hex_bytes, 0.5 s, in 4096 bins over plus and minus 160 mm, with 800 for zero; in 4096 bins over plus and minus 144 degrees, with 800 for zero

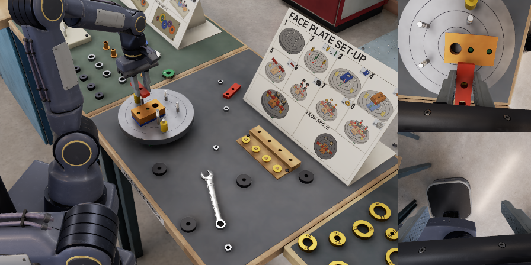R -142 736 331, 0 100 0, -36 0 -93, 110. L -179 917 1105, 6 99 -9, -82 0 -58, 23. Base. Camera 1046, -1 70 71, 100 1 0

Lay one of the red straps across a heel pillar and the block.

8008008008008008000007EF80689C800800800FFF800800800
